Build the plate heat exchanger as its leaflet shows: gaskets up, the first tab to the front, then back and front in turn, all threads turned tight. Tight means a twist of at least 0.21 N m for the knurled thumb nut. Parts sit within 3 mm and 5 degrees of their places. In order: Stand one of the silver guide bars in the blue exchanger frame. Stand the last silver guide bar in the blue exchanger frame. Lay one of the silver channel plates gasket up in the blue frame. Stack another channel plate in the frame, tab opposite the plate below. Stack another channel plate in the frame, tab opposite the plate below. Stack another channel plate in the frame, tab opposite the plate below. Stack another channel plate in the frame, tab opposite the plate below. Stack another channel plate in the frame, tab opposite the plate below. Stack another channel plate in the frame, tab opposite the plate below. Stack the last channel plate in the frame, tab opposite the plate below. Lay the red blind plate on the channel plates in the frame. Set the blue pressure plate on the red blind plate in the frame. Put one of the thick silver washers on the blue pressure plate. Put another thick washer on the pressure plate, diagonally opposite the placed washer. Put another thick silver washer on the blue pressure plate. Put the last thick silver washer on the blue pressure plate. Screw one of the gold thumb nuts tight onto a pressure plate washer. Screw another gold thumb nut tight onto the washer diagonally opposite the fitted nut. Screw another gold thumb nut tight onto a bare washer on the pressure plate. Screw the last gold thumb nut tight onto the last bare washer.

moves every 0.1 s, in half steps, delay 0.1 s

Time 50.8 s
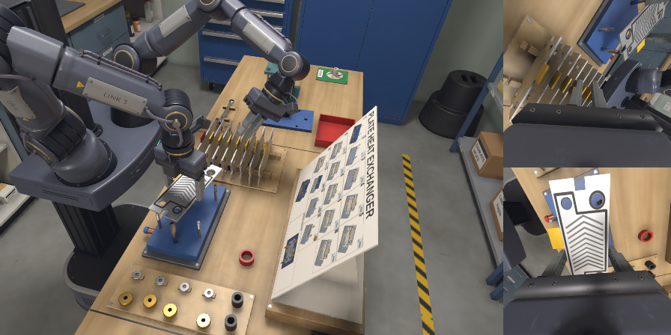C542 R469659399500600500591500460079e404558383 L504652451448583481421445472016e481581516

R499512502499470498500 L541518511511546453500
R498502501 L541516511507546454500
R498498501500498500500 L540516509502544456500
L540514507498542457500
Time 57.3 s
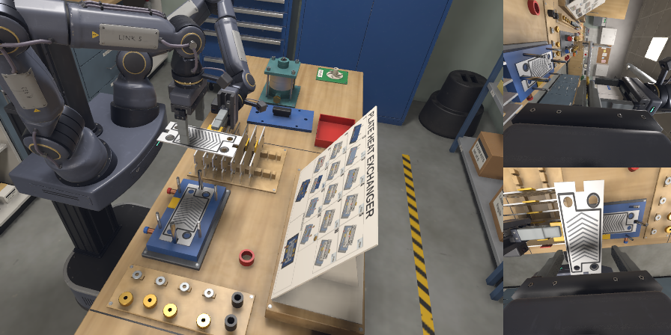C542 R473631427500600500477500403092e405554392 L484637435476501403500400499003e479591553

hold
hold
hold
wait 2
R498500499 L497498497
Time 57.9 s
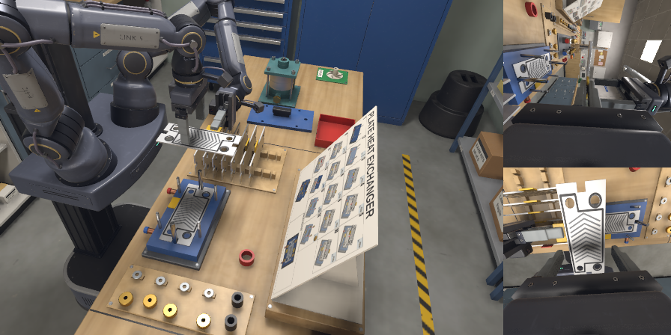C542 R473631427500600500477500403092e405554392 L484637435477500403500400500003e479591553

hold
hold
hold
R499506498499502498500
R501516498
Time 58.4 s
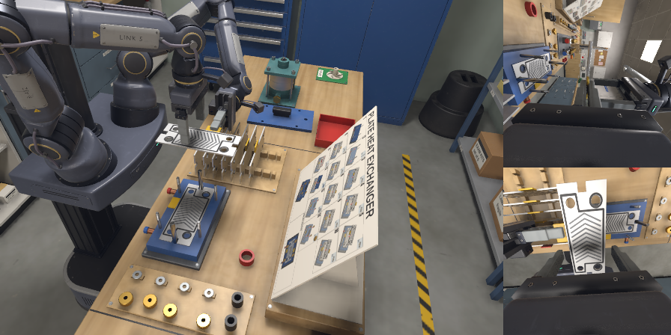C542 R473631427500600500477500403092e405554392 L484637435477500403500400500003e479591553

R500526500 L498498501
R498530501
R498524501 L498498501498500501500
R498516499
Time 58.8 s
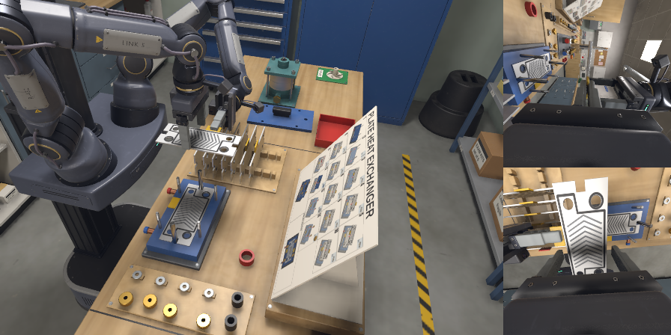C542 R473636427500600500476500403092e406554392 L484637435477500403500400500003e479591553

hold
R498500501500500500460
R498498501500500500460
R498500501500500500460
hold
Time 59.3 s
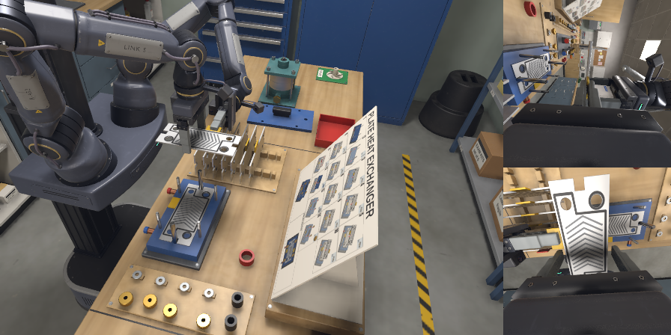C542 R473638427500600500476500403092e407555392 L484637435477500403500400500003e479592553

hold
R498498501500500500460
R498498499500500500490 L498498501500500500513
R498498499500500500490
R498498499499500498490
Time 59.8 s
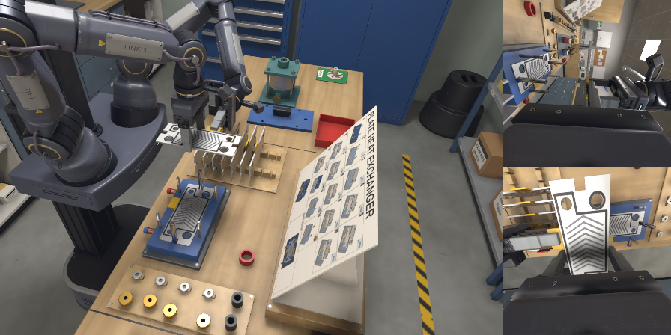C542 R473638427500600500476500403079e407555392 L484637435477500403500400500003e479592553

hold
R498498501
hold
L499500502
L500500513
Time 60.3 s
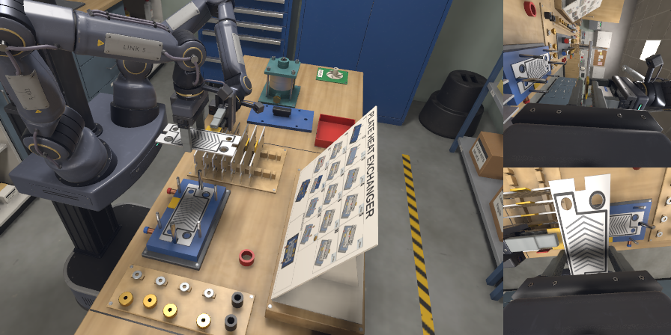C542 R473638426501600500476500403079e407555392 L484637435477500403500400500016e479592553

R497500497 L504498526
R497506490500504500500 L507500538502502499500
R497512482500508500500 L508502541506506498500
R496516474500526500500 L507508531517518495500
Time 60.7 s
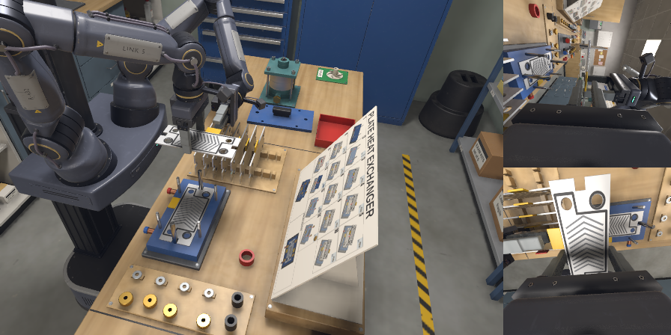C542 R473640425501600500473500404079e407555391 L486638442475502403500400498016e476588556

R494520466500544500500 L509514516528530490500
R494522464500558500500 L511520507537540485500
R494522464500562500500 L513522509540544482500
R494522466500564500500 L514524513539544478500
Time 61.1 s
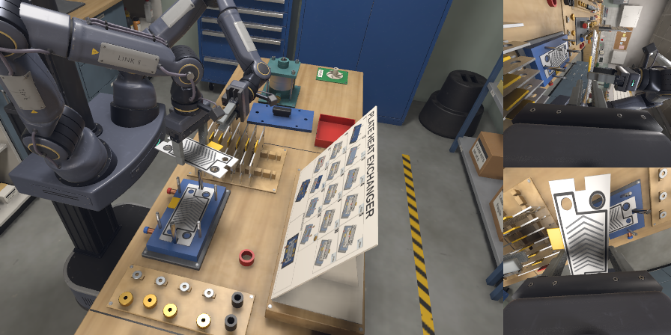C542 R472644418500600500443500417079e405554391 L488641445455524414489403479016e475582548

R494522466500564500500 L517524514538546474500
R494522466500566500500 L519524515537546470500
R494522466500564500500e500504492 L521524515534546467500
R495526468499564498500 L521524515529546464500
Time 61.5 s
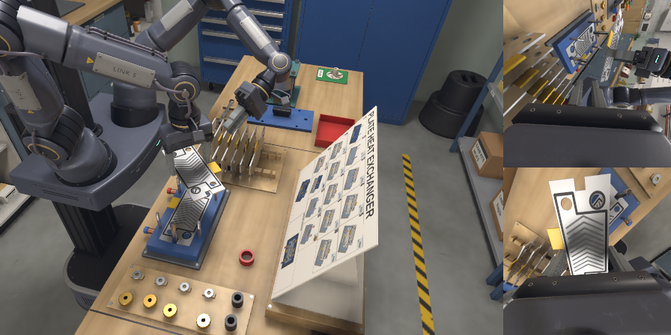C542 R471649411500600500412500453079e405554391 L493646448439555443460416462016e478580533

R495534468500564500500 L523522516527546463500
R495538476500564500500 L526522517524544460500
R495540485500564500500 L530522516520546456500
R496532495499554498500 L531520514516546456500
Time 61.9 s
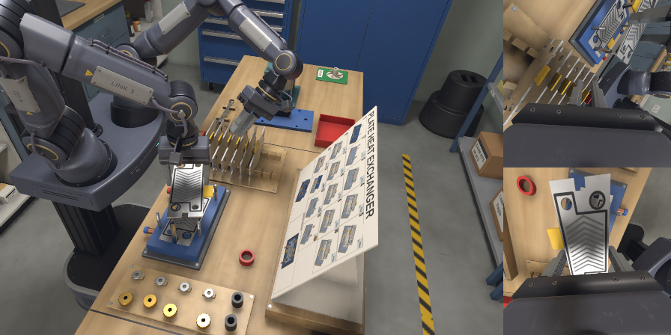C542 R470657405500600500400500499079e406555390 L499651451445580475427440468016e479579520

R498520501500540500500 L533518513514546456500
R499508502500522500500 L533518513509546453500
L534518511507546452500
R498498501 L534516509503544453500
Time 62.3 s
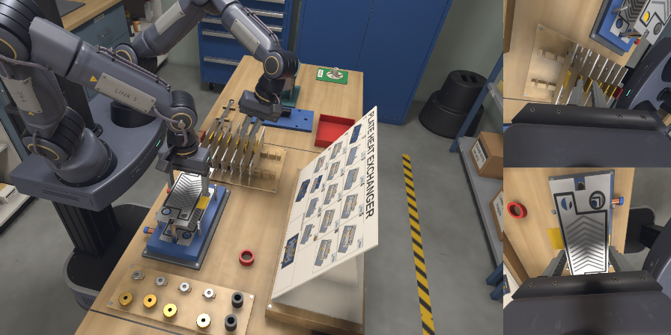C542 R470661405500600501403499524079e409556390 L506656454470595497405470494016e476576513

L531512505498540459500
L524510505496534466500
L515504502498522478500
L507500502499510488500
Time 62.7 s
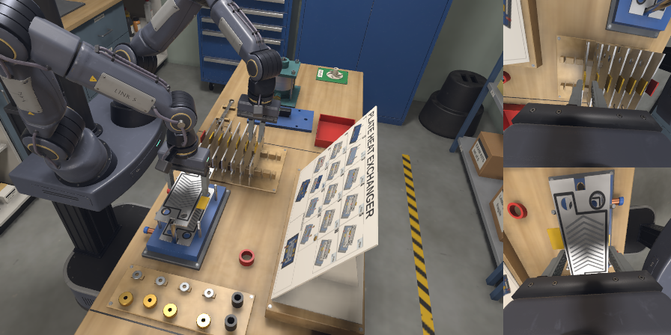C542 R470661404500600501403500523079e409556390 L512658455497600501402497521016e472571513

hold
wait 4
R499498502
R499496502 L499500502
hold
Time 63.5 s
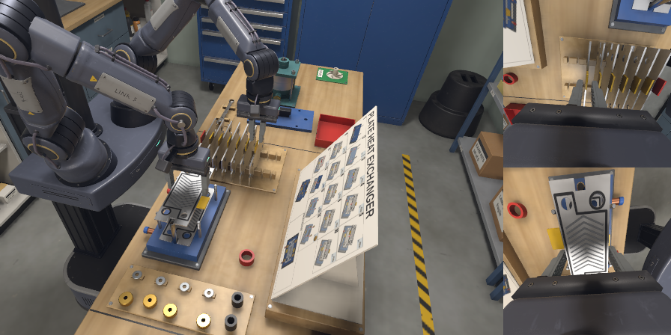C542 R470661405500600501403500523079e409556390 L513658455500600500403500523016e471570514

hold
R499498502
hold
R499502502 L498504501
R498506501498502499500 L498514501500502500500
R498512501 L498528501
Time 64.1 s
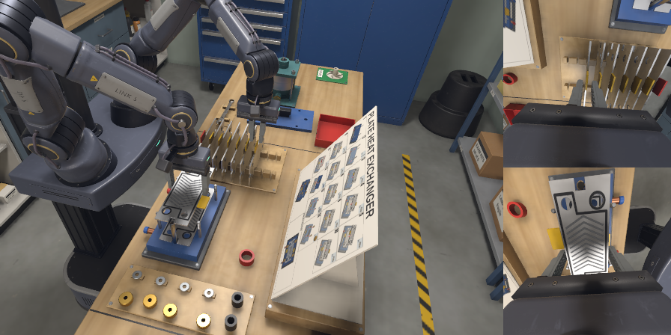C542 R470662405500600500403500524079e409556390 L513660455500600500403500523016e471571514

R499518502 L498536501
R498532501 L498532501
R498548501 L498522501
R498556501
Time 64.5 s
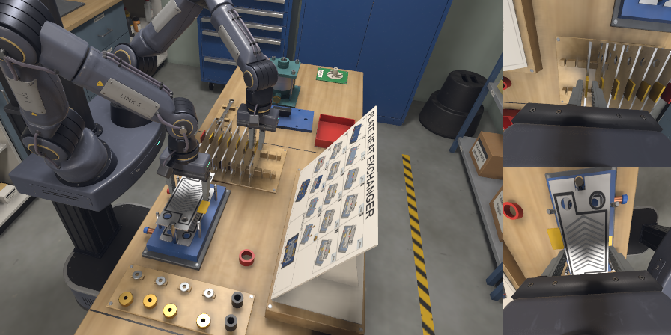C542 R470667405500600500403500524079e412557390 L513666455500600500403500524016e473573513

R496556501 L498502501
R496546501
R498528501
R498514501
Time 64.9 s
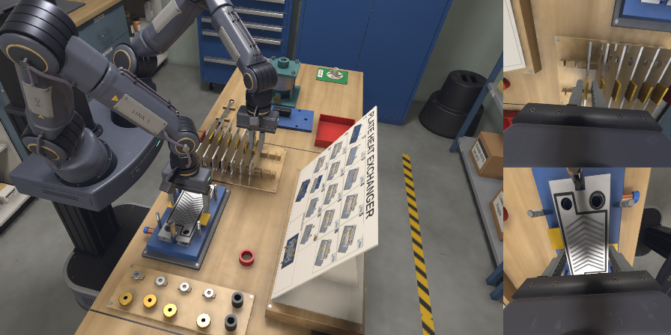C542 R470679405500600500403500524079e421560390 L513667454500600500403500524016e473573513

hold
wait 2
R499498502499500498513 L499498502500500500484
hold
hold
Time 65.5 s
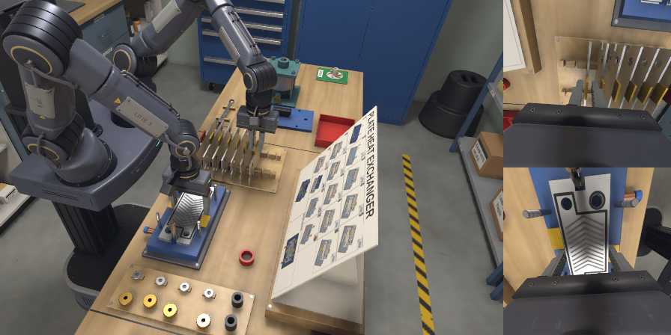C542 R470680405500600500403501524079e422561390 L513667455500600500403500524016e473573513

R498500501
hold
hold
R498496501 L498494501
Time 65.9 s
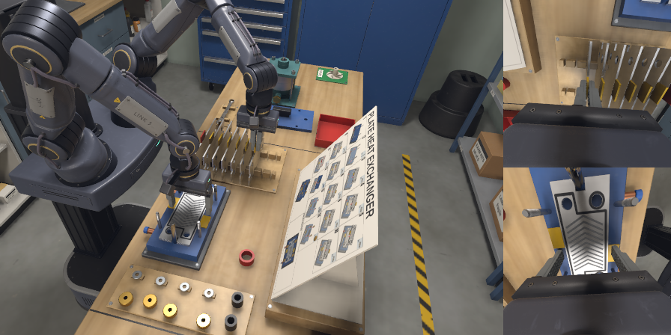C542 R470680405501600500403501524092e422561390 L513667455500600500403500524003e473573513

R498476501 L498476501
R498448501 L498448501
R498416501500494500500 L498414501
R499394502500488500500 L498390501
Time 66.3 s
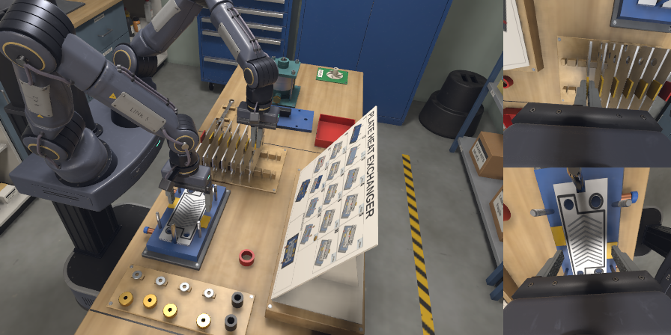C542 R470675405501600499403501524092e418559390 L513662455500600500403500524003e472571514

R500398506500470500500 L494396500499496504500
R498416509500452500500 L489416499501490510500
R499442511499442502500 L482454495503478524500
R499458511499438502500 L471480492504466534500
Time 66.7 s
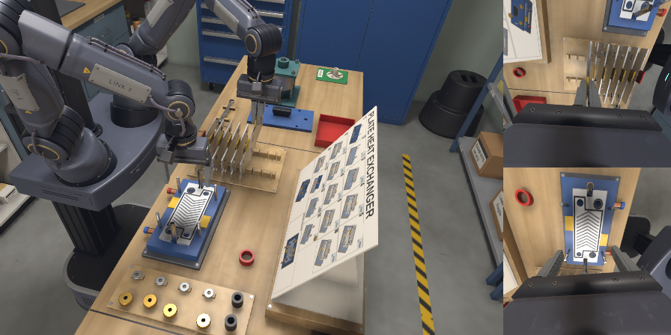C542 R470654406501600500400501503092e404554391 L512641454497600500402497520003e467567515

R500468513500436500500 L466498489502458541500
R496470514500436500500 L461500487498456544500
R496470514500436500500 L459502483495456545500
R498470513501438502500 L461500482490456545500
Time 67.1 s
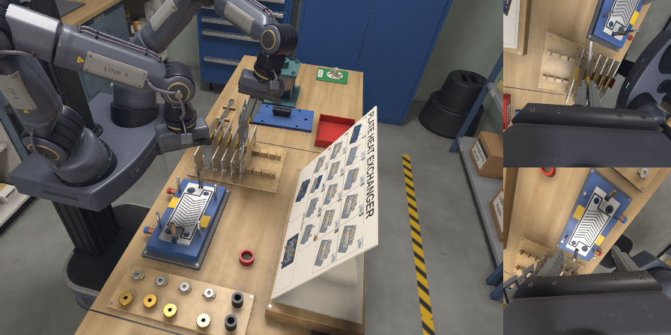C542 R470646408501600499409500458092e401554391 L505639452468595497406468492003e472572512

R498470513501438502500 L463498482488456543500
R498470513500436500500 L465498479483456542500
R498470513500436500500 L467498479481456541500
R496472514500440500500 L468496478478456538500
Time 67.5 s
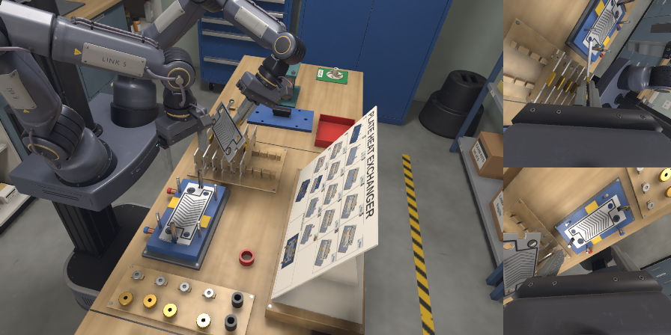C542 R470639411500600500443500418092e399553391 L497640447443577471431436466003e476576519

R496470516500448500500 L470496477473456535500
R498470515500458500500 L470494477470456534500
R500474521500476500500 L473494479468456532500
R502478527500492500500 L475494478465456529500
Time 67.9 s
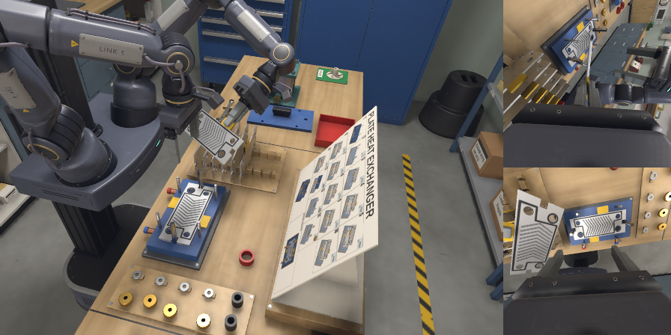C542 R470634414500600500473500404092e398553391 L491639443439555443459417463003e476576528

R504486534e520504496 L477496480464456525500
R506494540 L479494479463456523500
R508498539500500500500 L482494482461456518500
R507498539 L483494486461458516500
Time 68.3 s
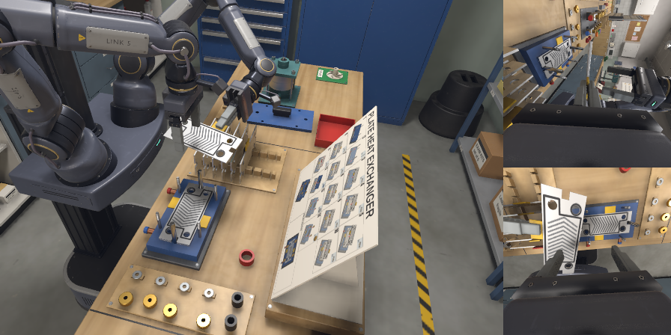C542 R471631420500600500476500403092e401554391 L487638438454525415488403478003e476580541

R504500528 L487496491469470509500
R501500516 L490496495480480504500e515550537
R498498507 L493496496490490503500
L496498499
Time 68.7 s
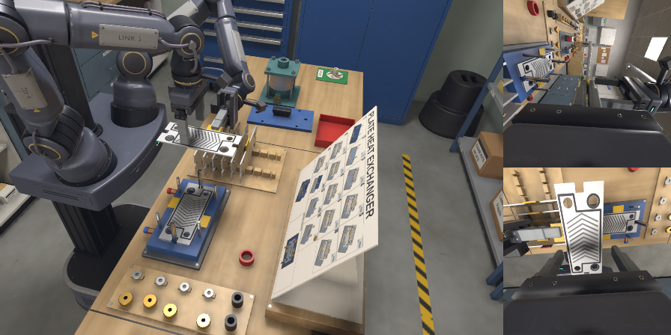C542 R473631427500600500476500403092e405554392 L484637436475502403499400498003e479590552

R498500501
hold
L498498501498500501500
hold
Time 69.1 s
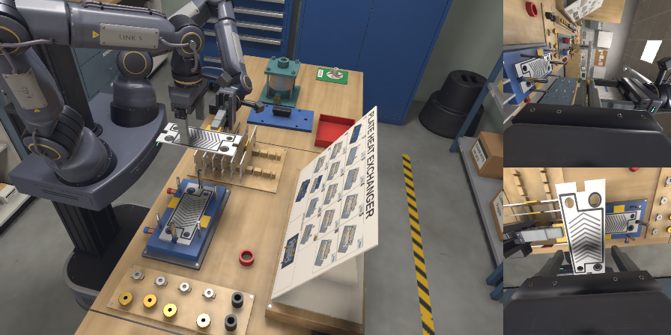C542 R473631427500600500476500403092e405554392 L484637435477501403500400499003e479591553

hold
R498500499
hold
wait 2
R500506500
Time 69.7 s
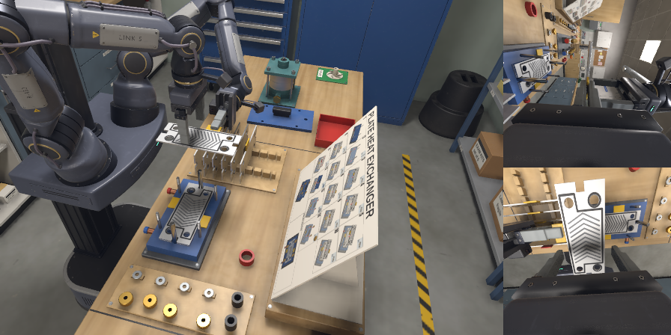C542 R473631427500600500476500403092e405554392 L484637436477500403500400500003e479591553

R502514501501500502500
R502522501
R500526500
R498522501
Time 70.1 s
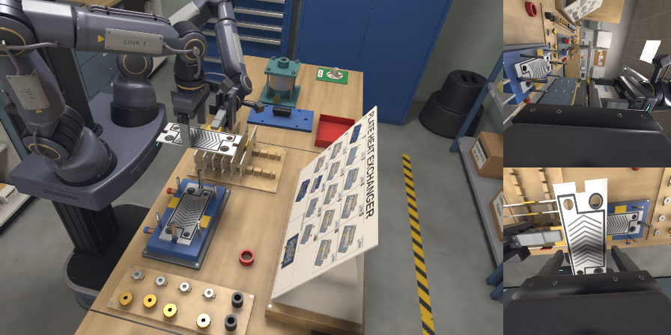C542 R473636427499600500477500403092e407555392 L484637436477500403500400500003e479591553

R498514501
R498506501
R498502501499500498460
R498500501500500500460
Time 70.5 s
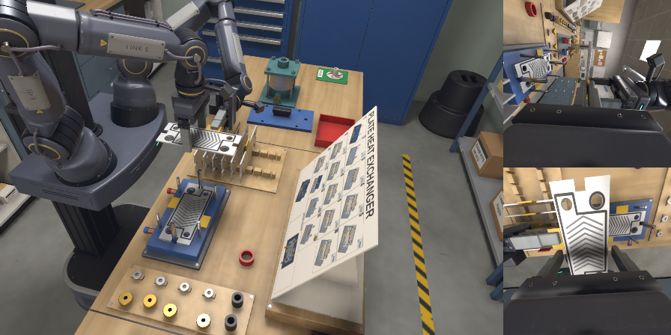C542 R473638427499600500476500403092e408555391 L484637436477500403500400500003e479591553

R498498499500500500460
R498498499
hold
R498498501500500500460
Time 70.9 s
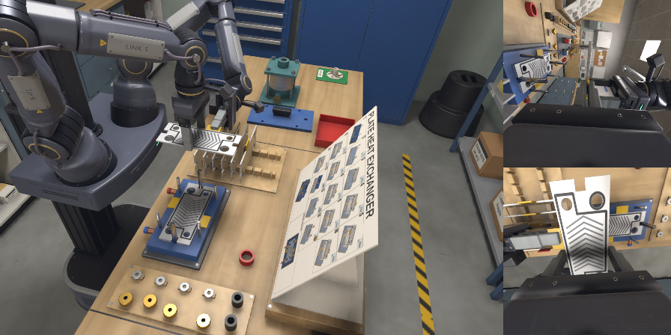C542 R473638427500600500477500403080e408555391 L484637435477500403500400500003e479591553

R498498501500500500490 L498498501500500500513
R498498501500500500490
R498500499500500500490
hold
L498500501
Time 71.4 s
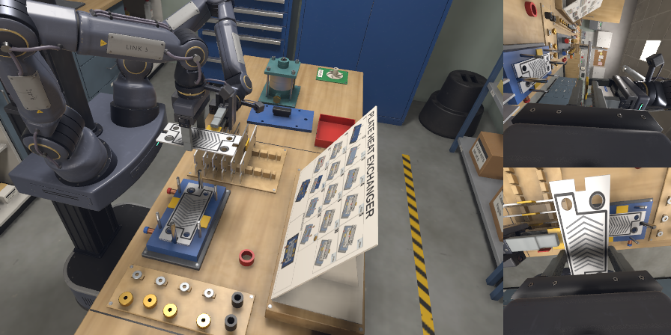C542 R473638427499600500477500403079e408555391 L484637436477500403500400500016e479591553

L500500513
R497500497 L504500526
R496504487500498500500 L505500538502502499500
R495510474500492500500 L506502542506506498500
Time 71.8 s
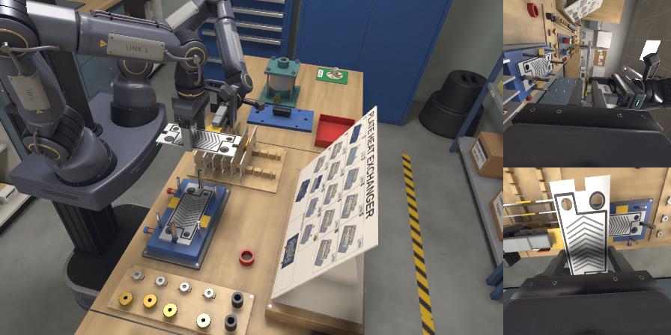C542 R473638426499600500477500403079e408555391 L485637439477500403501400500016e478591555

R494518464499474498500 L507506531517518493500
R492522459499454498500 L505514517528530490500
R491522457500444500500 L504520507535540485500
R493522454500438500500 L507524510540544482500
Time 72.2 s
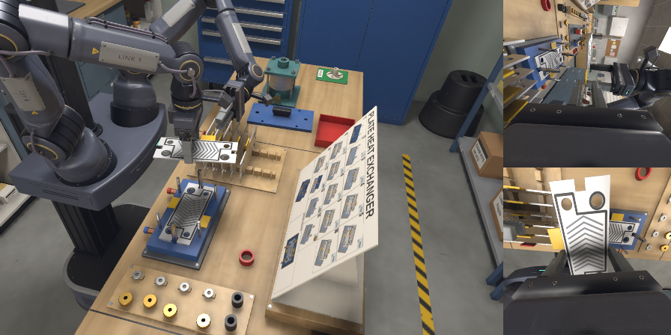C542 R472643418500600500506500400079e405555389 L487640445459519411491402483016e475582549

R493522456500436500500 L508524514541546477500
R491522457500434500500 L509524516540546474500
R491522457500436500500 L511524516535544471500
R491524457499434498500 L513524517532546468500
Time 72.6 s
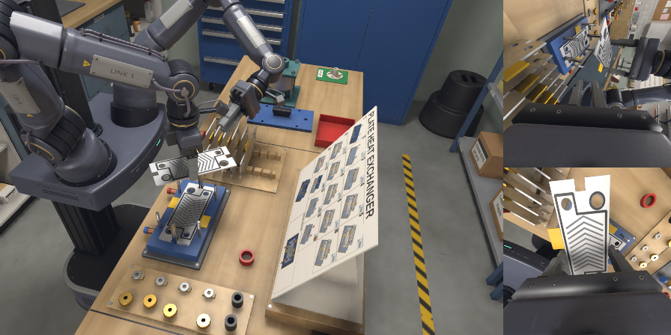C542 R471648409499600500546500411079e404556387 L489645448441548434468412465016e476579538

R492528459499434498500 L515524516529546464500
R493532461500434500500 L518522518528546460500
R493538471500436500500 L520522517524546460500
R496542480500436500500 L522522517521546458500
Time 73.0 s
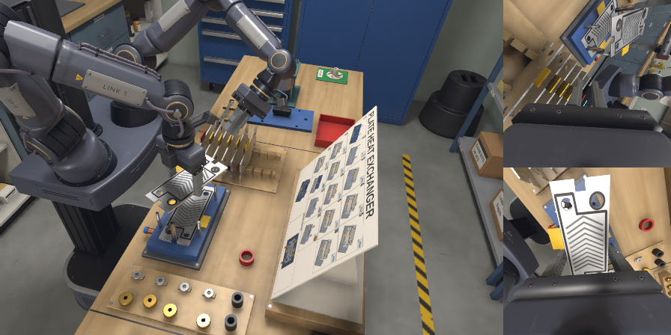C542 R469656400500600500585500448079e403558383 L494651452443577472430436467016e478577522

R497532490500446500500 L523520516517544458500
R498520499500458500500 L525518515514546454500
R499506502499478498500 L527518515509546453500
R499500502499492498500 L527518513505546455500
